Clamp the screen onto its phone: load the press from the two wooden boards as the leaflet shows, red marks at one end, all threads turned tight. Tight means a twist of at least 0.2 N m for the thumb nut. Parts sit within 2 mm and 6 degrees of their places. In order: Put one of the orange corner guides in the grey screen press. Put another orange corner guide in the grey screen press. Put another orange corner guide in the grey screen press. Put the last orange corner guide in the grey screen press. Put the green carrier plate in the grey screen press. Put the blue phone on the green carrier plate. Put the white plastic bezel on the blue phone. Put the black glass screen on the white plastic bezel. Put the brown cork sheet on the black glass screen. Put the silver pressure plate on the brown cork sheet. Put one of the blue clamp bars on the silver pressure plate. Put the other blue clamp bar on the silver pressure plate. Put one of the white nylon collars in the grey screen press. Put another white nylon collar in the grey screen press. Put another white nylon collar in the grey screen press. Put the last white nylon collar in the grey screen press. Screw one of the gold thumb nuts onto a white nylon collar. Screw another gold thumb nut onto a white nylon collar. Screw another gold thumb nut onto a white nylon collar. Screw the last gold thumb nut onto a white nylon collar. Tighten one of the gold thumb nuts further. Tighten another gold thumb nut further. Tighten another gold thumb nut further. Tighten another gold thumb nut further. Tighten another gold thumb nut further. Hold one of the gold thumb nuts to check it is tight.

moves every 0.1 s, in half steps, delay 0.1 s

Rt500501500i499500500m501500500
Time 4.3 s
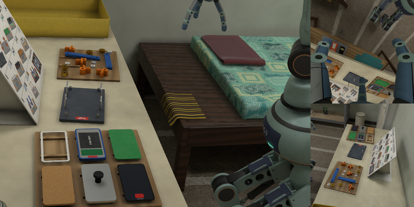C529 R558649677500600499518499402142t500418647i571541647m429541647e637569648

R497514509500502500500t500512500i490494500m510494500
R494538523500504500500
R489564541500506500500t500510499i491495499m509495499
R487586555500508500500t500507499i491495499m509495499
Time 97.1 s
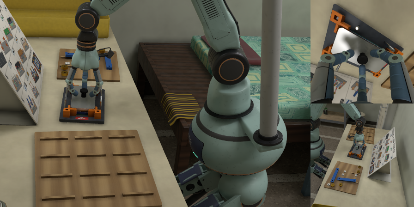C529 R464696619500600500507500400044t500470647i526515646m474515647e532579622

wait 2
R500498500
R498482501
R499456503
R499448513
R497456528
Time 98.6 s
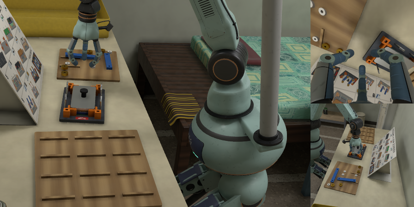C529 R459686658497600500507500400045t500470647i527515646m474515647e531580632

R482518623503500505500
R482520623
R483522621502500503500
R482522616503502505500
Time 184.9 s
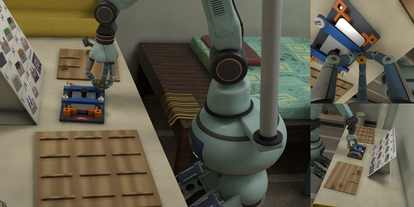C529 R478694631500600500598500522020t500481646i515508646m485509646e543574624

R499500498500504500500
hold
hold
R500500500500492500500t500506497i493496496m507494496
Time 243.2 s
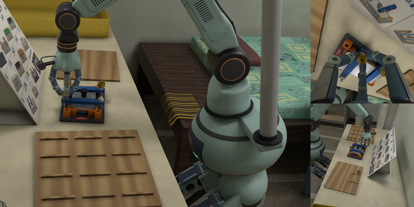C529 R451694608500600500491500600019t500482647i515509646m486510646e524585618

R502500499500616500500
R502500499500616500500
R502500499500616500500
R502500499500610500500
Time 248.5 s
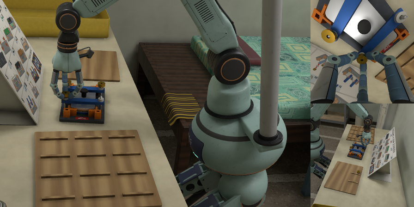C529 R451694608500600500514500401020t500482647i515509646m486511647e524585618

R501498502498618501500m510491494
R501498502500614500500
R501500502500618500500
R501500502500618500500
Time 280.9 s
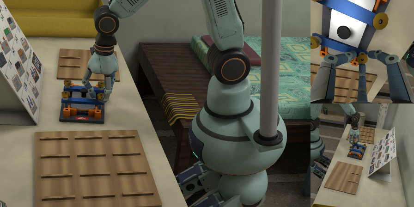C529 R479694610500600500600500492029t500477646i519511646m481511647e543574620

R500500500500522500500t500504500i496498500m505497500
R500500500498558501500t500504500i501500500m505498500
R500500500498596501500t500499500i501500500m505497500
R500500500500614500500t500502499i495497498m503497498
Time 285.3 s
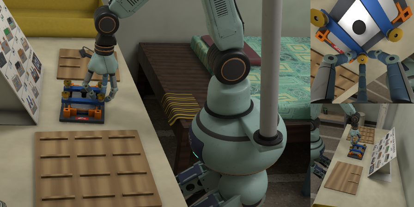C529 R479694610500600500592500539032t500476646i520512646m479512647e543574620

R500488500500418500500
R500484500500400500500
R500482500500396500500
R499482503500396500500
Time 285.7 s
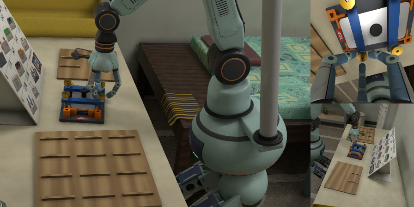C529 R479691610500600500553500584032t500476646i521512646m479512647e545574621

R500486507500396500500
R500490510500398500500
R499492513502396499500
R498496516502398499500
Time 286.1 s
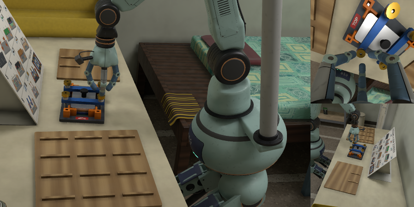C529 R479689612500600500478500597032t500476646i521512646m479512647e547573621

R498498518500396500500
R499500523500398500500
R496500527502394499500
R497500528502394499500
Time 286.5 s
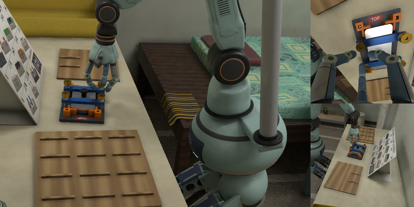C529 R479688616500600500415500553032t500476646i521512646m479512647e547573622

R497500528500394500500
R497500528500396500500
R498500526502396499500
R498500526502396499500
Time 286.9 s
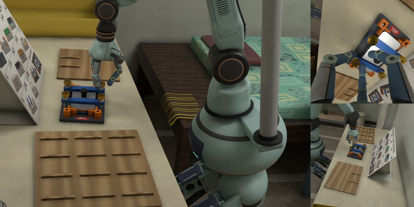C529 R478688622500600500403500477032t500476646i521512646m479512647e547573623

R496500527502396499500
R497500524500398500500
R499502523500394500500
R500504517501396502500
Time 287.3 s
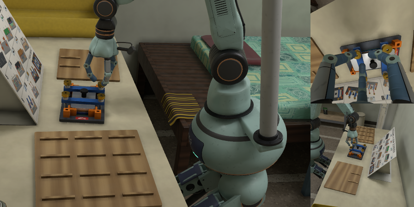C529 R478688628500600499448500415032t500476646i521512646m479512647e546573624

R500506514503394501500
R500508510502396499500
R498512508502396499500
R499516506500394500500
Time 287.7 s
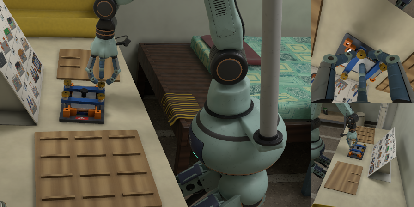C529 R477690630501600500524500403032t500476646i521512646m479512647e545573624

R500518500500396500500
R500516500500396500500
R500514500500404500500
R500510500501438502500
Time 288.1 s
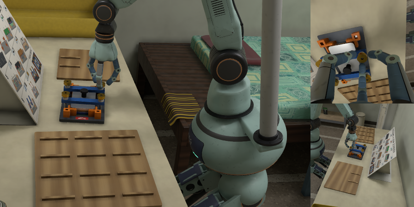C529 R477693631501600500585499448032t500476646i521512646m479512647e543574624

hold
R500500500500498500500
hold
Rt500504500i497498500m504497500
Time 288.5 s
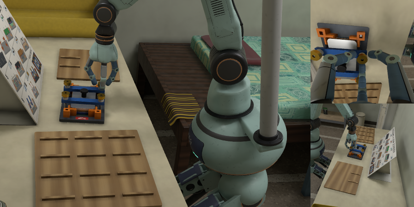C529 R477694631500600500593500464032t500476646i521512646m479512647e542574624

R500498500500502500500
R500498500500504500500t500504500i497498500m505497500
R500500500500510500500t500504501i497498501m505498500
R500502500500522500500t500504501i497498501m505498500
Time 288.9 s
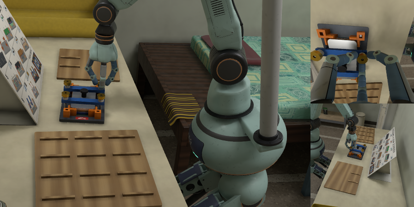C529 R477694631500600500592500462024t500480646i518511646m483510647e542574624

R500500500500560500500t500502500i498499500m500500499
R500500500500596500500t500503498i495498497m505496497
R500502500500610500500t500506496i491496495m509493495
R500500500500618500500t500508496i488494494m512490494
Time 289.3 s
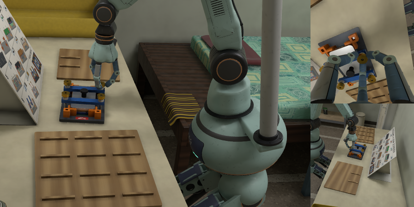C529 R477694631500600500561500420021t500482647i517509647m485511647e542574624

R500500500498616501500i489495495m511491494
R501500502498616501500m510491494
R501500502500616500500i490496495
R500500500500616500500
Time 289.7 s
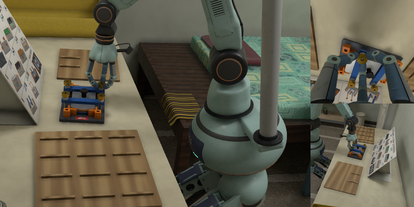C529 R477694631500600500476500403020t500482646i516509646m485510647e543574624

R500500500500614500500
R501500502500616500500
R501500502498614501500
R500500500498616501500m509490494
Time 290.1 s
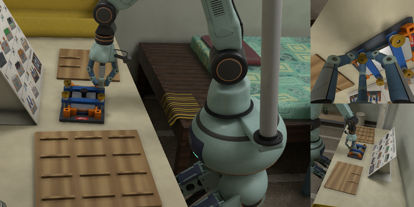C529 R477694631500600500411500455020t500482646i516509646m486510646e542574624

R500500500500616500500
R500500500500616500500
R500498500498616501500
R502498499498618501500
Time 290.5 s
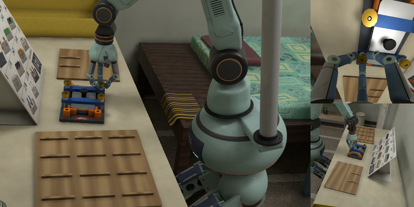C529 R477694631500600500408500540020t500482646i515509646m485509646e542574624

R502500499498618501500
R500500500500614500500
R500498500500616500500
R500500500500616500500
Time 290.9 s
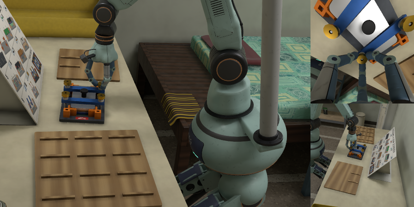C529 R477694631501600500473500596020t500482646i515509646m485509646e542575624

R500500500498614501500
R500498500501614502500
R500498500501616502500
R499500498500616500500
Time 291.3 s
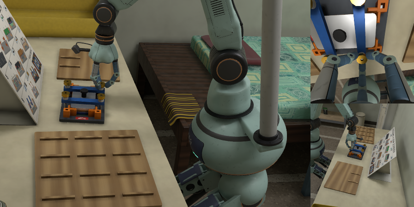C529 R477694631500600500557500582020t500482646i515509646m485509646e542574624

R499500498498614501500t500509496i491496496m509490495
R500500500500606500500
R500500500500566500500
hold
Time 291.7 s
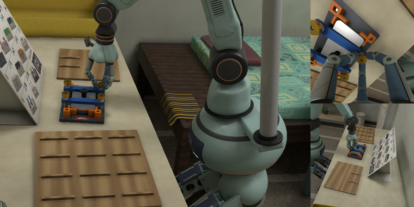C529 R477694631500600500599500516020t500482646i515509646m485509647e542574624

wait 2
Rt500504498i496498498m505495497
R498498501t500499500i499500500m501500500
Rt500498500i502501500m498501500
Rt500496500i504502500m496502500
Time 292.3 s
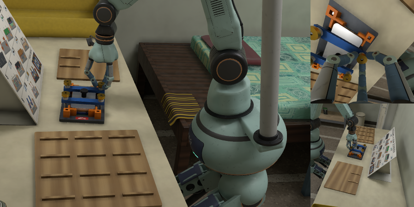C529 R477694631500600500599500512022t500481646i516510646m484510647e542574624

Rt500496500
hold
Rm497501500
Rt500499500i502500500m498501500
hold
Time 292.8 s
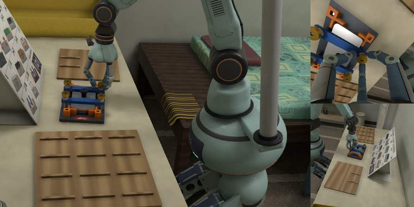C529 R477694631500600500599500512030t500476646i519512646m479512647e542574624

hold
R502494499500476500500
R502486499500434500500
R499482498500406500500
R497480499500396500500
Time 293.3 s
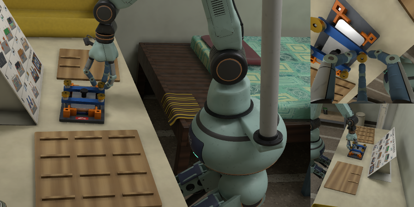C529 R477693631500600500594500534032t500476646i521512646m479512647e543574624

R496482498502394499500
R493484493502394499500
R488490489500394500500
R485496486500392500500
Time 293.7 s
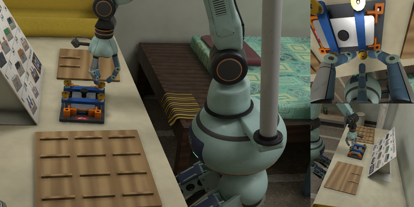C529 R476689630500600500541499591032t500476646i521512646m479512647e545573624

R482498484500394500500
R477498480500394500500
R475500478500394500500
R475502478500394500500
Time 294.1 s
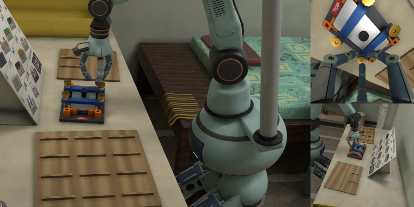C529 R472688626500600500462500592032t500476646i521512646m479512647e543574623

R475502478499394498500
R475500478500396500500
R474500476500394500500
R474500476500394500500
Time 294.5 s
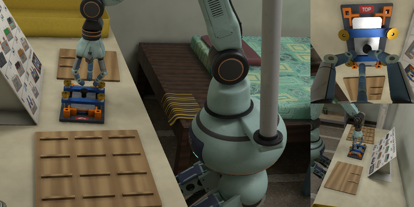C529 R467688622500600500407500537032t500476646i521512646m479512647e538576623

R475500478500394500500
R475500478500394500500
R474500476500394500500
R474500476500396500500
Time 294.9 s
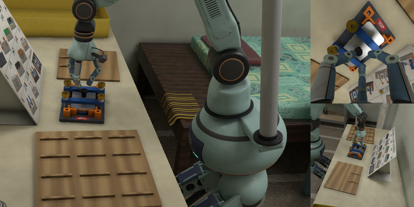C529 R461688617500600500409500458032t500476646i521512646m479512647e534578621

R475500478500394500500
R475500478500392500500
R477500480500396500500
R480502482500396500500
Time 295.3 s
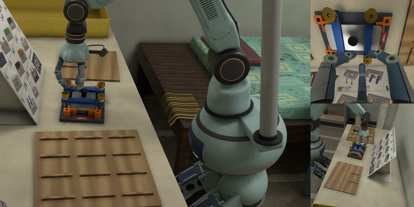C529 R456688612501600500468500405032t500476646i521512646m479512647e530581620

R484504484501396502500
R487508487501394502500
R490512492500394500500
R495516496500396500500
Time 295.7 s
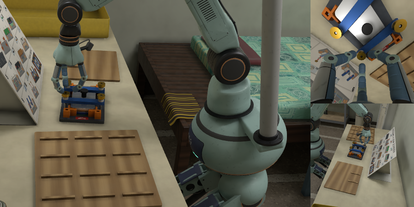C529 R452689608500600500546500411032t500476646i521512646m479512647e526583618

R499520498500396500500
R500520500500394500500
R500516500500418500500
R500506500500464500500
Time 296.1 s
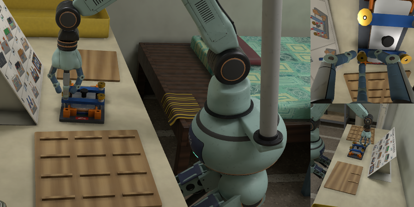C529 R451693607500600500596500472032t500476646i521512646m479512647e524585618

R500500500500490500500
hold
hold
R499500503500502500500t500505500i497498500m505497499
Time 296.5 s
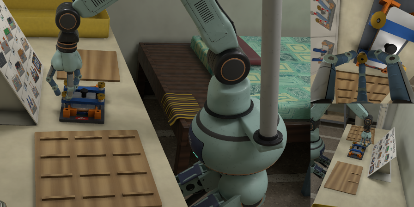C529 R451694607500600500599500489032t500476646i521512646m479512647e524585618

R499500503500506500500
R501500502500512500500t500505500i496498501m505497500
R500500500500522500500t500505500i496498500m504498500
R500500500500558500500t500499500i496498500m504498500
